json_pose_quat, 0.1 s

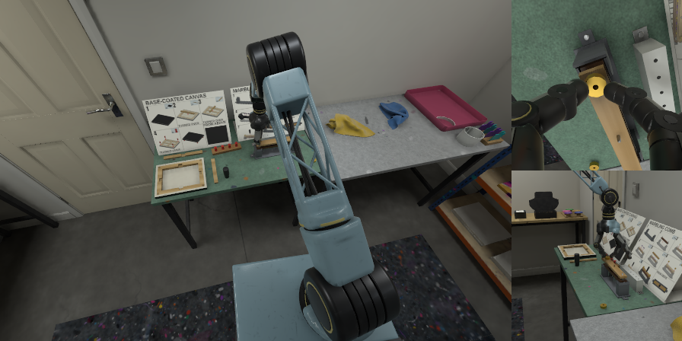R 841 58 126, 0 0 -100, 95 -32 0, 15, tips 0 -21 176, 30 105 171, 0 18 178, -30 106 170. Camera 13 193 954, 60 -8 -80, -14 -99 0
{"arm": {"position": [0.841, 0.058, 0.126], "rotation": [0.001, 0.814, 0.581, 0.000], "gripper": 0.015, "thumb": [0.000, -0.021, 0.176], "index": [0.030, 0.105, 0.171], "middle": [0.000, 0.018, 0.178], "ring": [-0.030, 0.106, 0.170]}}

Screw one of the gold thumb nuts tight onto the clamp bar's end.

{"arm": {"position": [0.841, 0.059, 0.123], "rotation": [0.001, 0.908, 0.419, 0.000], "gripper": 0.001, "thumb": [0.000, -0.018, 0.174], "index": [0.030, 0.106, 0.171], "middle": [0.000, 0.014, 0.177]}}
